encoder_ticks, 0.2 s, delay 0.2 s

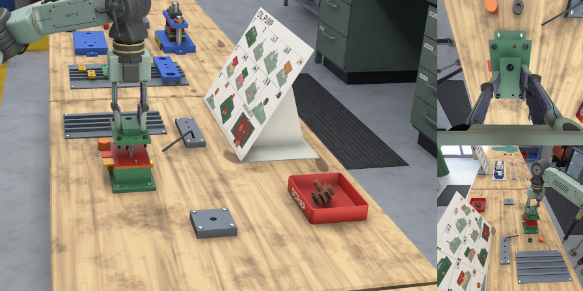R joints -61 110 67 103 -116 -106 45, 659 31 126, 0 0 -100, 100 -10 0, 36. Torso joints 561. Base. Camera 388 -1304 668, 31 86 -40, 95 -32 4
1356,3304,2808,3225,727,842,2560,36,561,0,0,2048

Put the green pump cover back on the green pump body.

1351,3302,2817,3234,730,853,2560,1,561,0,0,2048
